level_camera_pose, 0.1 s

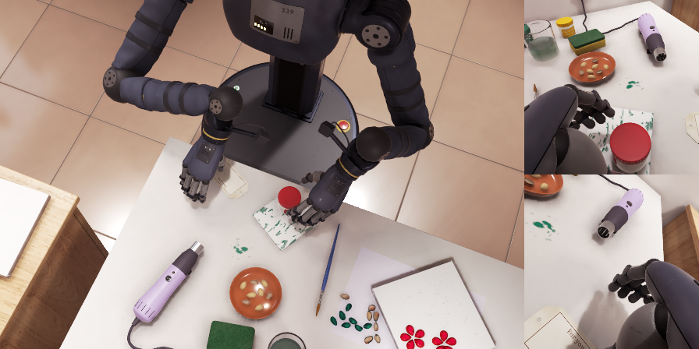R -93 1374 581, 0 100 0, -50 0 -87, 73, tips 15 4 125, 21 91 126, 4 91 125, -12 92 122, -28 93 107. L 110 1345 535, -47 86 19, 37 0 93, 73, tips 15 -4 125, 21 -91 126, 4 -91 125, -12 -91 122, -28 -93 107. Camera 2167, 2 92 40, 100 -2 0
R477843395500600500450500413073t500500500i500500500m500500500r500500500l500500500 L527836384453586519537500593073t500500500i500500500m500500500r500500500l500500500

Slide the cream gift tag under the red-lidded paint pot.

R479844398500600500438501422073 L526839384453586519537500593073
